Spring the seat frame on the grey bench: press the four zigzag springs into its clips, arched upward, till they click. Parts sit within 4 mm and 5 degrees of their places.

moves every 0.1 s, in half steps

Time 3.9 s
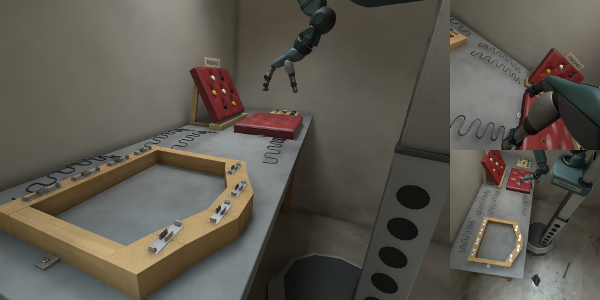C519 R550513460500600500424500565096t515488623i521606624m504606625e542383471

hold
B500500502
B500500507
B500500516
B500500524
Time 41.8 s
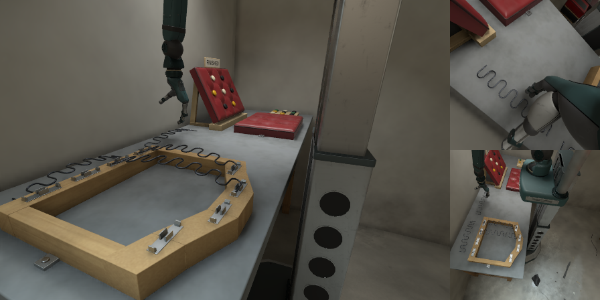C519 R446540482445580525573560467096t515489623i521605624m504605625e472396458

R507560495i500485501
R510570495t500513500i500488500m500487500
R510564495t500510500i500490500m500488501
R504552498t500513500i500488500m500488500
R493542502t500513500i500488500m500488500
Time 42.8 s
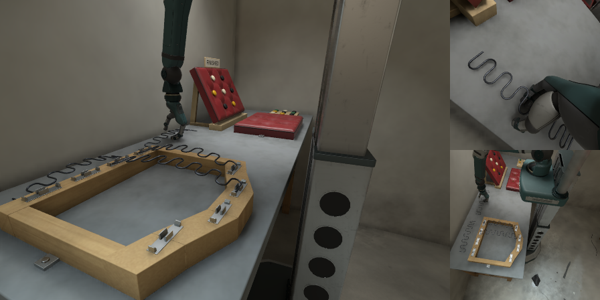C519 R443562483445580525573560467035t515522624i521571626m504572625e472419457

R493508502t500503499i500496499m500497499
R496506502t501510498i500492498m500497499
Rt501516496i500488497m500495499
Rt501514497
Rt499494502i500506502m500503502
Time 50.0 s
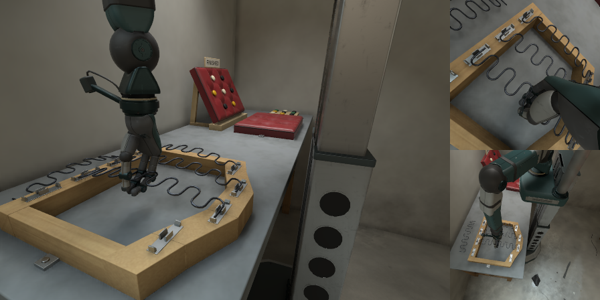C519 R455551344473579445533561572001t515546621i522565625m505561626e467404353

Rt498490501i500508501
Rt498486503i499509501m501509502
Rt496482503i498509501m501509502
R500500500t496482503i499509501m501509503
R500500500t496482502i500509501m500509502
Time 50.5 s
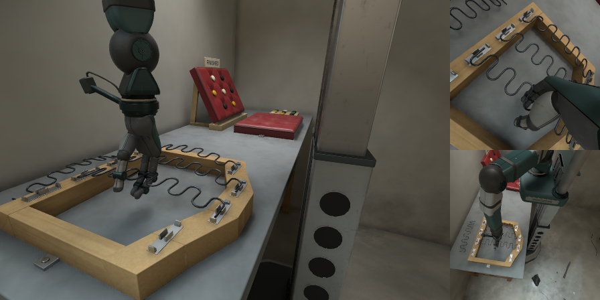C519 R455552343473579445533561572038t510523626i520579627m506574629e467404353

Rt497481500i501509500m499509501
Rt497481499i500509499m499508500
Rt497482498i500509499m499507500
Rt498487498i500506500m499507500
Rt498490498m500507499
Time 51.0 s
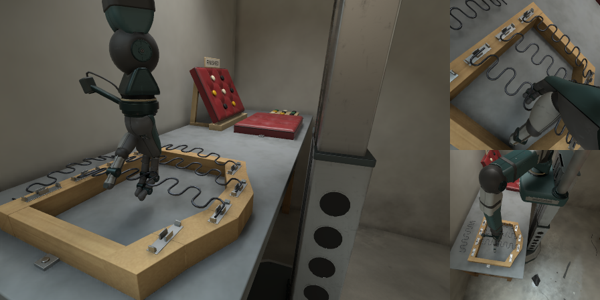C519 R455552343473579445533561572074t506499624i521591626m504585629e467405353

Rt499492498i500502500m500507499
R501498501t509498500i500507499m500512496
R503486505t510493499i500514497m500518496
R505472512m500515497
R504464517t503494499
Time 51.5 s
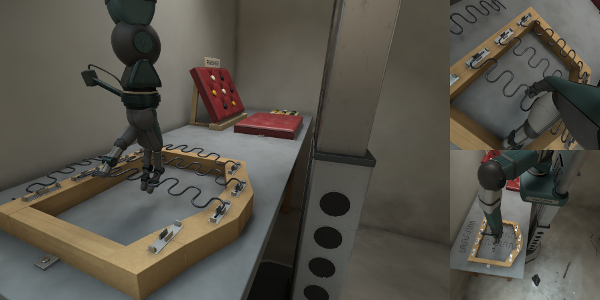C519 R456548345473579445533561572096t515490623i521604624m504605625e467401354

R505460518500498500500
R507458517501498499500
R505458515501498499500
R500460506501498499500
R495464493
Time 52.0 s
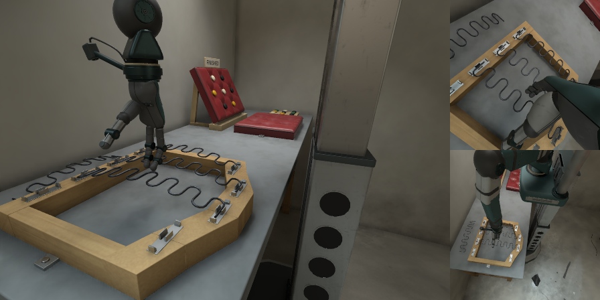C519 R457537348475580445533560573096t515488623i521605624m504606625e467390356

R489474477
R484486461
R484502464
R489516474500498500500
R495524488
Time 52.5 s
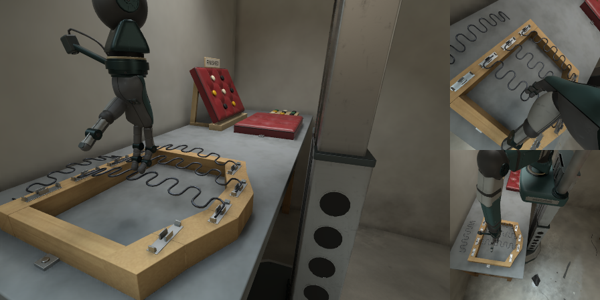C519 R453536340476580445532560573096t515488623i521605624m504606625e469389353

R497524497500500500500
R499524499
R498526496i501502500m499506500
R495522493i502502500m499510501
Rm498513501
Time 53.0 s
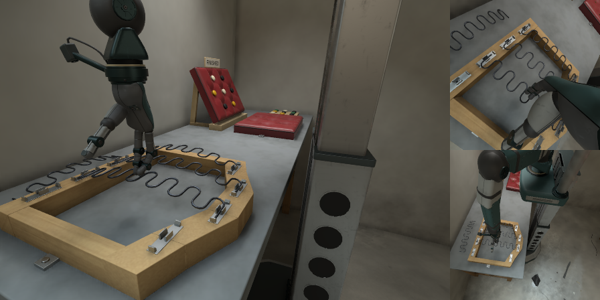C519 R454539341478581446534558574096t515487623i520604625m505597624e469392353

Ri502503499m498514502
Ri502504498m498516501
Ri503504498m497518501
Rm497520500
R495516490m497522500
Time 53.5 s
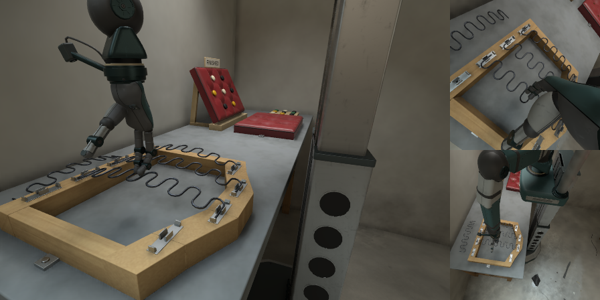C519 R454538341478582447534557574096t515487623i520605623m505598625e469392353

R497498492i503501500m496523499
R496478496i503498501
R492466530495486506500i502495502m496520496
R490462571496468504500i499499501
R480470592497450503500i498501500m502493500
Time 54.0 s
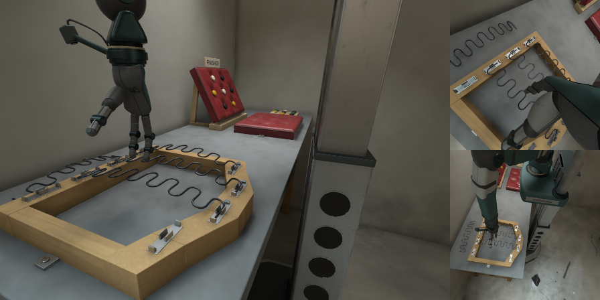C519 R452531350485580442520560577096t515487623i522604624m501621623e466385359

R470482591499436501500m503487502
R462492581500430503500i499501500m503487502
R454496572500428503500m501493501
R447498565501428501500
R438502560501428501500
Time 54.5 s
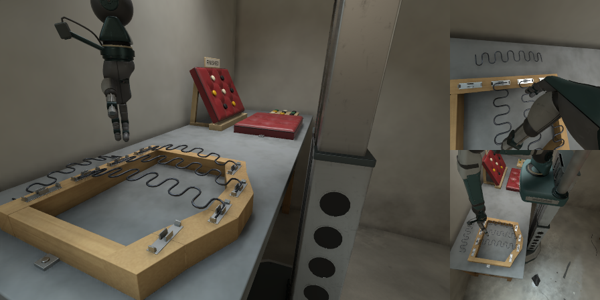C519 R441529370522580444468560573096t515488623i521606624m504607625e457383382

R428506556501428501500
R418508553501428501500
R407514553501430501500
R398518554500432500500
R404524548501442499500
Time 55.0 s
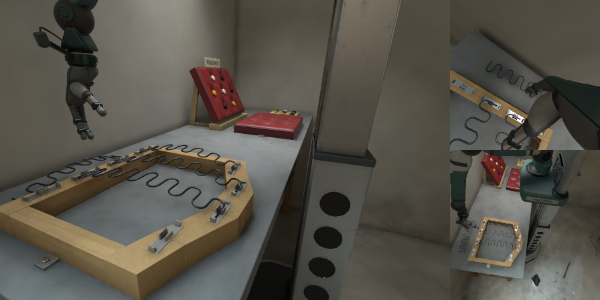C519 R418533386552580470431560540096t515488623i521606624m504607625e453392395

R413528540500456500500
R438530528500474500500
R463530518
R483520507
R496508502
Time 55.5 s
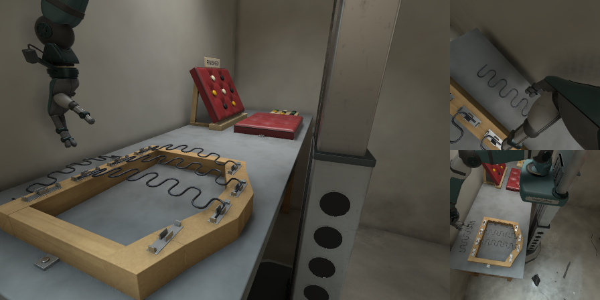C519 R406539391556580478426560529096t515488623i521606624m504607625e451408400

hold
hold
hold
R501526501
R503550500
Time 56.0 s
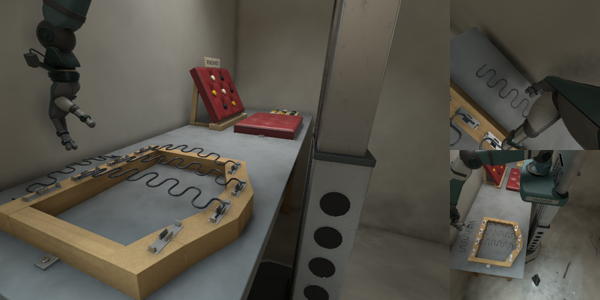C519 R407543392556580478426560529096t515488623i521606624m504607625e451410400

R504554498
R504542498
R515524495
R525506490
R519500493
